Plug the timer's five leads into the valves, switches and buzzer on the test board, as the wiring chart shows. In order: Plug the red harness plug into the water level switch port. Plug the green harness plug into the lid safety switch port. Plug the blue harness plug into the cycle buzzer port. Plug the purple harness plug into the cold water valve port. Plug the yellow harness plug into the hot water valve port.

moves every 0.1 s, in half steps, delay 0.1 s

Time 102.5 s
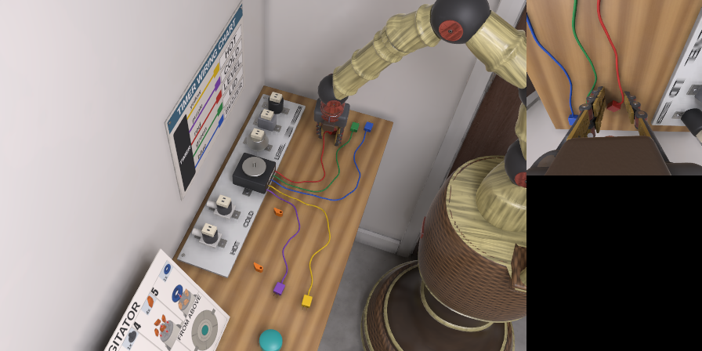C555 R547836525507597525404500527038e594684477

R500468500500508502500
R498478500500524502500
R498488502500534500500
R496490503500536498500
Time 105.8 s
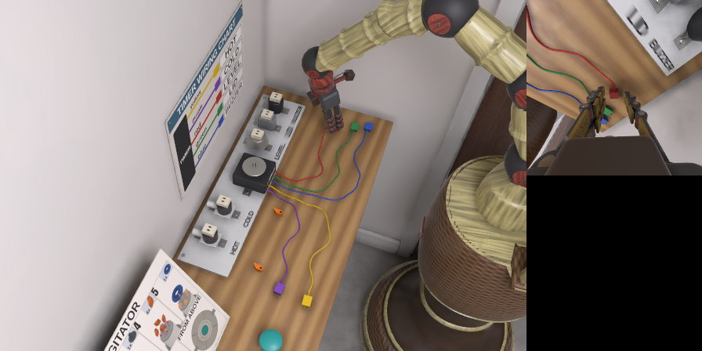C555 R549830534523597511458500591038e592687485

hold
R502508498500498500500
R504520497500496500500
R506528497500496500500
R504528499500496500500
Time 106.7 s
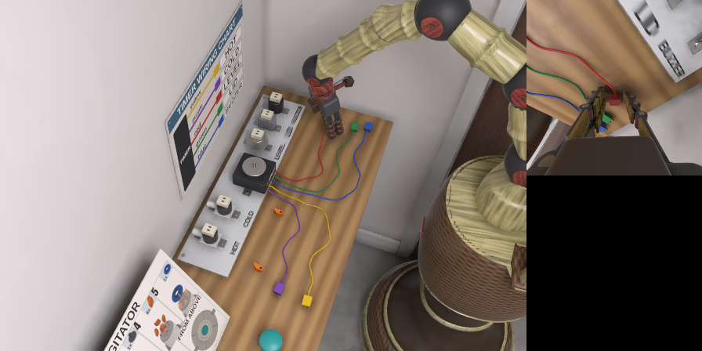C555 R549837533523597511455500589038e590690486

hold
hold
hold
R502502498
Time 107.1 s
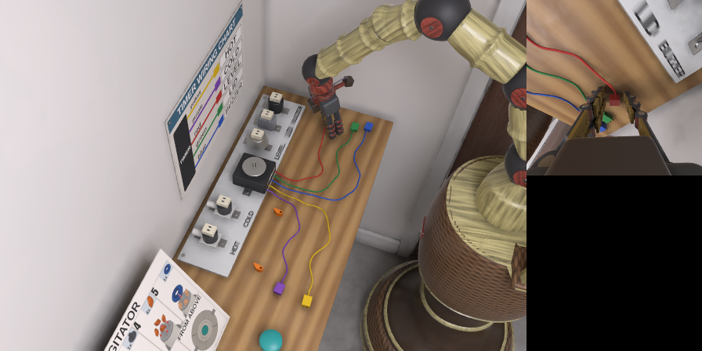C555 R549837533524597511455501589038e590691487

hold
hold
hold
hold
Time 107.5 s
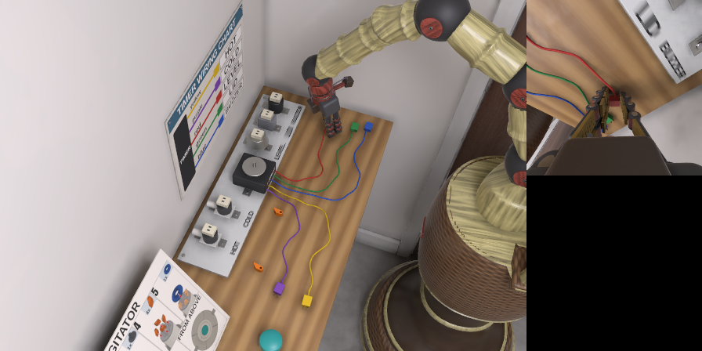C555 R549837533524597511455501589021e589691487

hold
hold
hold
R495476495503500504500
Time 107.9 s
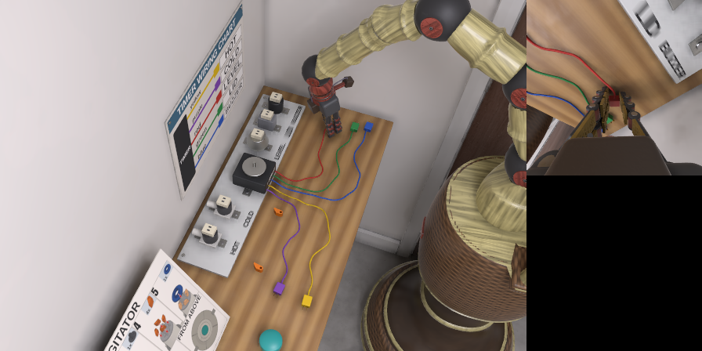C555 R549837533524597511455501589021e589691487

R488448490503502508500
R473414480507512519500
R461398472509524531500
R446392466507530543500
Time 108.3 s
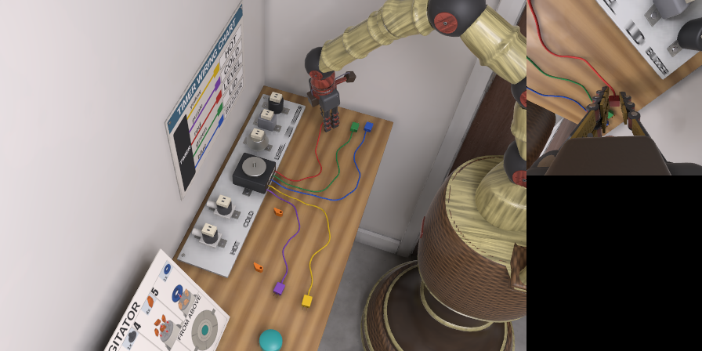C555 R543822530511598514463491593021e598680479

R436398465504532550500
R426406469502534554500
R421418472503534556500
R417432474505532556500
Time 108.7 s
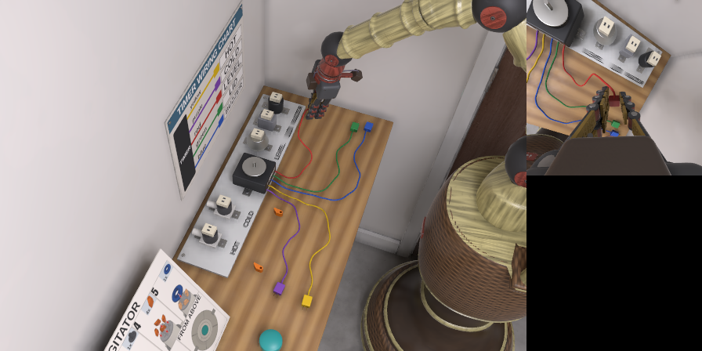C555 R529803523478596519493479598021e612669468

R417444476506528556500
R433462484505522548500
R450480489504518538500
R459490494501514532500
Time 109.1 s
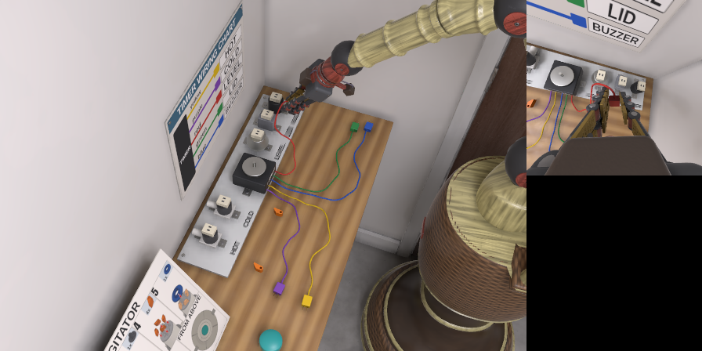C555 R514795519452583528517477596021e616668462

R459492496501512530500
R463500498500512528500
R467510497500512526500
R469514497500512526500
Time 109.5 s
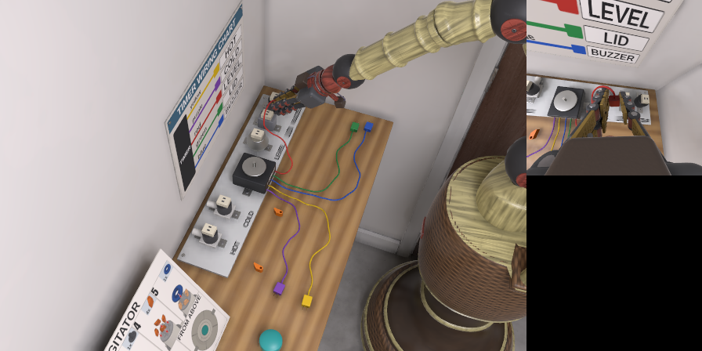C555 R506795519439572533530483594021e614671462

R467514499498510525500
R467522499494508525500
R470538501488506524500
R470552503483502523500
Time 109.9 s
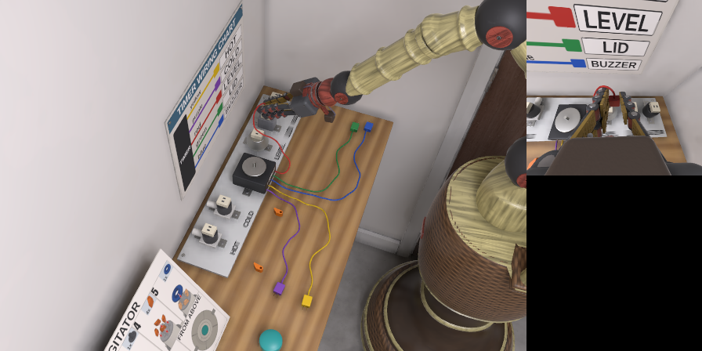C555 R499800518429562534538493592021e608678465

R476550504486500516500
R486542502493500507500
R496526503
R500510500
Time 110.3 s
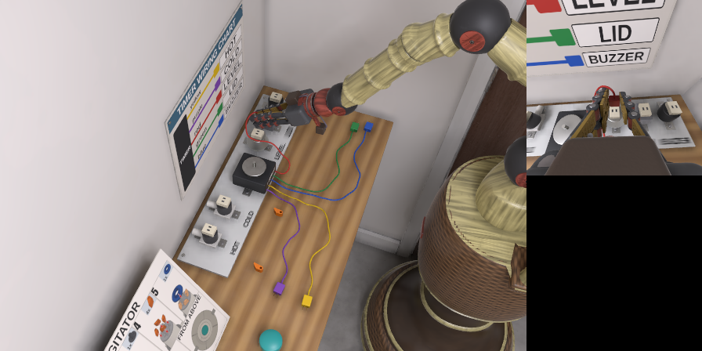C555 R495810519425559530539502592021e602684469

R502502500
hold
hold
hold
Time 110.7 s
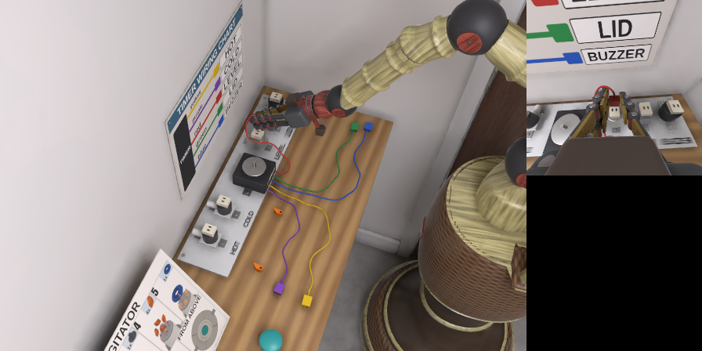C555 R495810519425559530539502592021e601684470

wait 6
R504508497
R505520493
R505522495
R504516497
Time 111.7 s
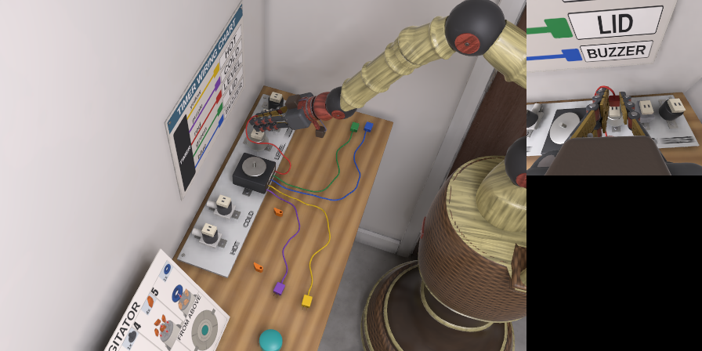C555 R495813518425559530539502592021e600686470

R504510499
R502506500
hold
R500500500
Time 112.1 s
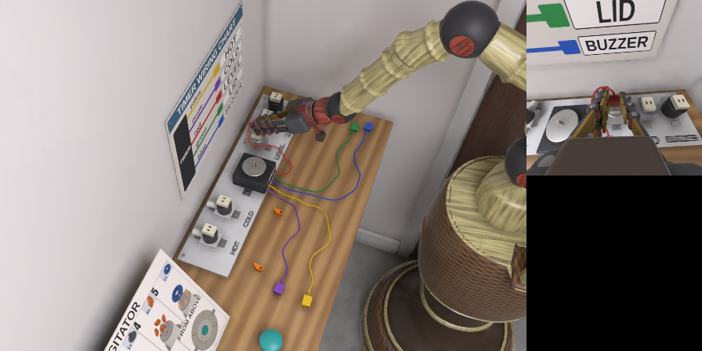C555 R495816518425559530539502592021e599688471

R498500500
hold
hold
R498502502
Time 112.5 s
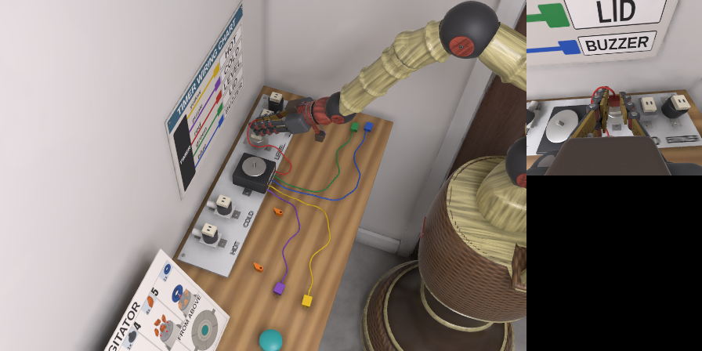C555 R495816518425559530539502592021e598688471

R502502502
R504504499
R506502499
hold
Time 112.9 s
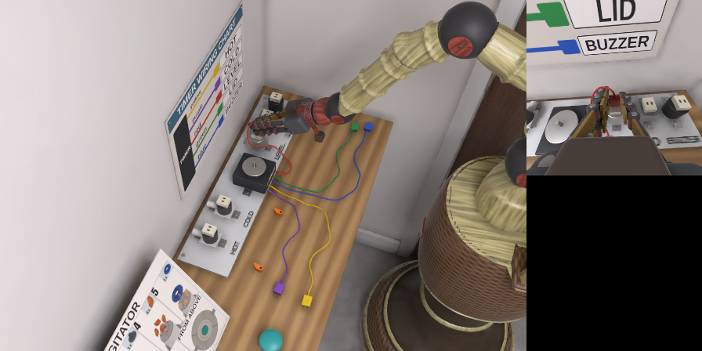C555 R495816518425559530539502592021e598688471

hold
R504506499
R504510499
R504516499
R504518499
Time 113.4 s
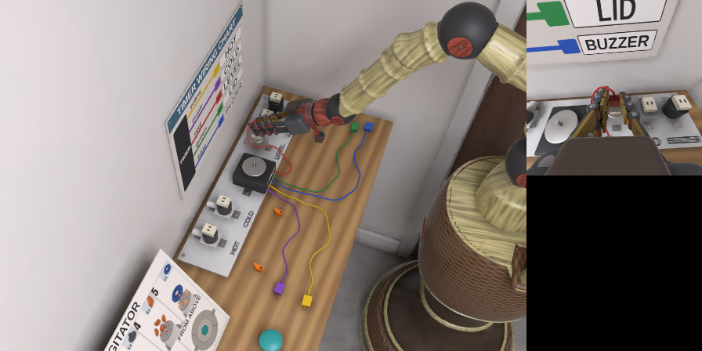C555 R495817518425558530539502592021e598689471

R506520499
R506522499
R506522499
hold
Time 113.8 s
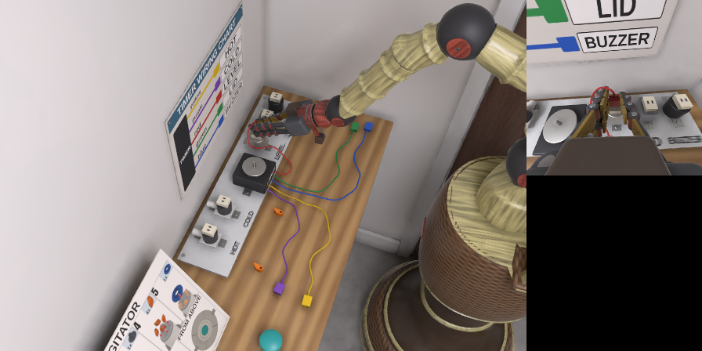C555 R495818518424557531538502592021e597690472

R504508499497500496500
R504502499
R504496499
R504492499
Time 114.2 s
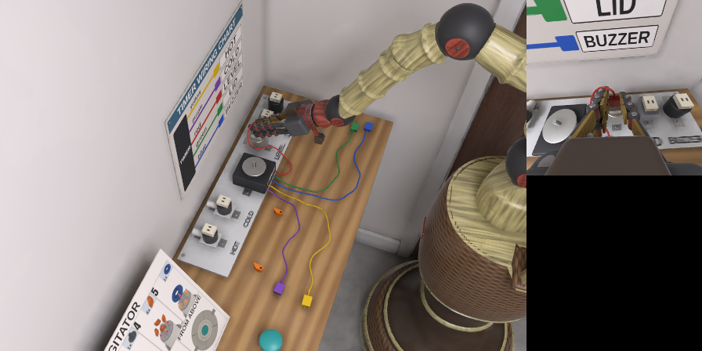C555 R495818518425558530538502592021e597689472

R504490499
hold
hold
R504498499
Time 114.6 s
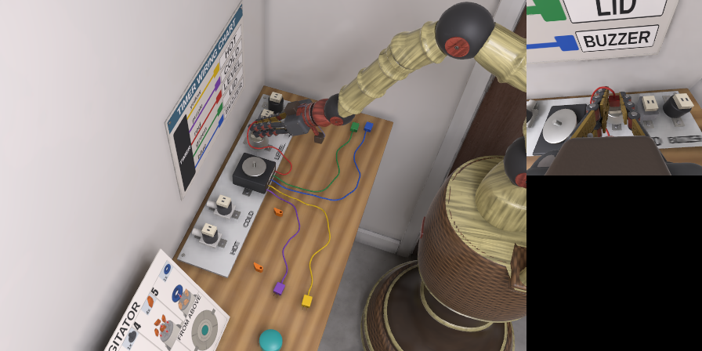C555 R495818518425559530538502592021e598689471

R504504499
R502508500
R502514500
R500516500
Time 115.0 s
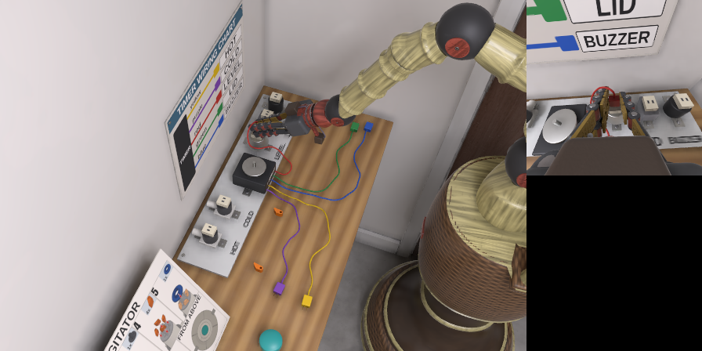C555 R495818518425558530538502592021e597690472

R500518500
R502518500
R504518499
R506518499
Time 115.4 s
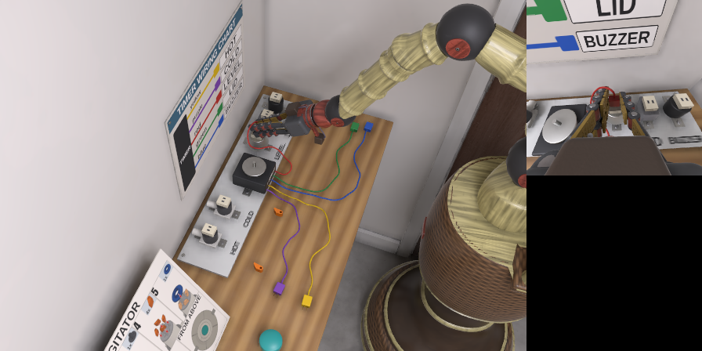C555 R495818518424558530538502592021e597690472

R508516497
R506512497
R504506499
R504498499
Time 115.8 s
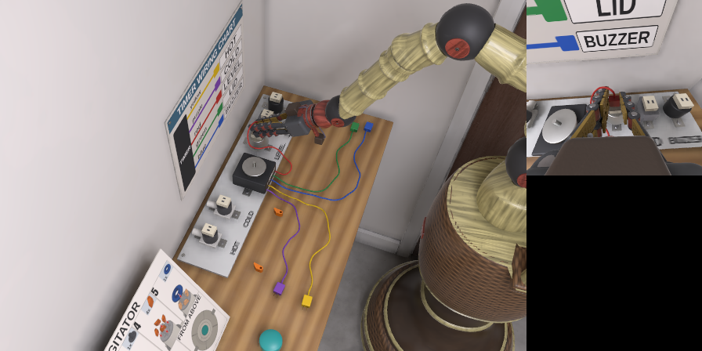C555 R495818518424558530538502592021e597690472

R504494499
R504492499
hold
hold
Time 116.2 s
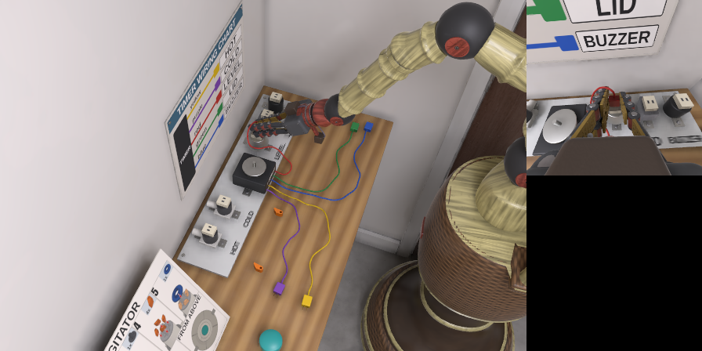C555 R495818518425559530538502592021e598689471

R504492499500500500517
hold
hold
hold
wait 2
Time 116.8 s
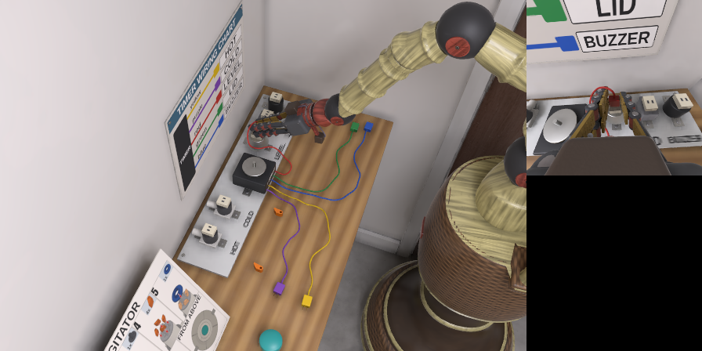C555 R495817518425559530538502592029e598688471

hold
hold
hold
hold
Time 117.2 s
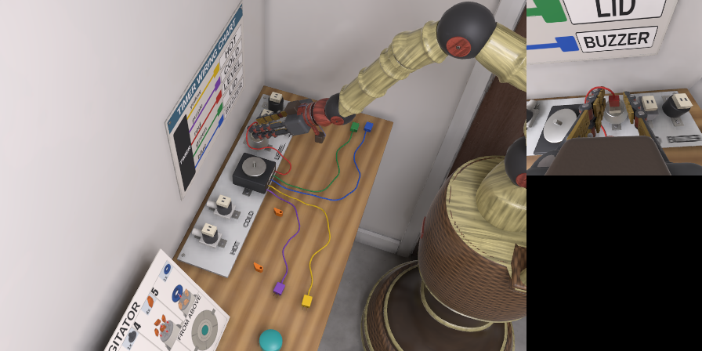C555 R495817518425559530538502592038e598689471

hold
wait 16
R523494490500500500495
R548488481502500500500
R573476477511498492500
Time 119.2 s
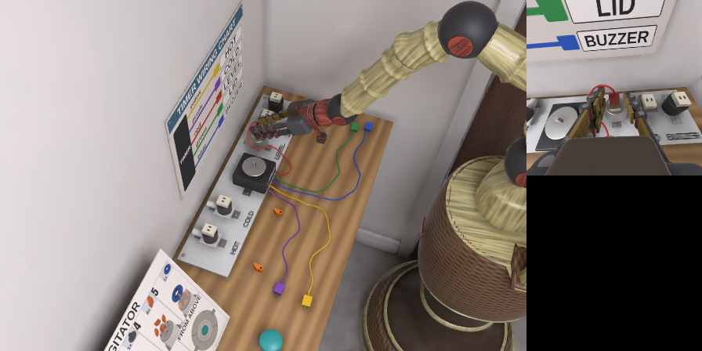C555 R499817517425559530538501592038e601687470

R583468477522492483500
R583456485528484471500
R576450494528476461500
R567448504526472456500
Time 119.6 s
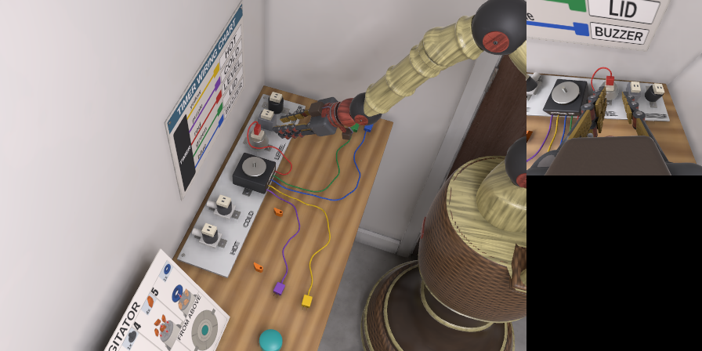C555 R514810513431564534530482594033e611679464

R564454508521468452500
R563466515515466453500
R562478519513466455500
R545492517507476469500
